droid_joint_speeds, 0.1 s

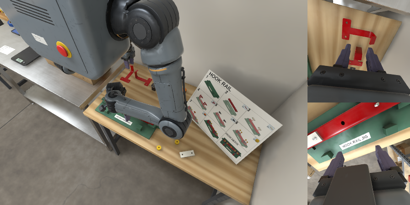R joints -7 24 -89 109 52 -81 52, 58 -32 99, 0 0 -100, -24 -97 0, 86. L joints -2 1 -11 92 -22 -89 -56, 400 150 114, 0 0 -100, 100 3 0, 42. Torso joints 714. Base. Camera -300 -445 917, 51 30 -81, 50 -87 -1

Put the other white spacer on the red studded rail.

[-0.55, 0.60, 0.37, 0.38, -0.15, 0.45, 0.24, 0.09, 0.00, 0.00, 0.00, 0.00, 0.00, 0.00, 0.00, 0.55, -0.001, 0.000, 0.000, 0.00]
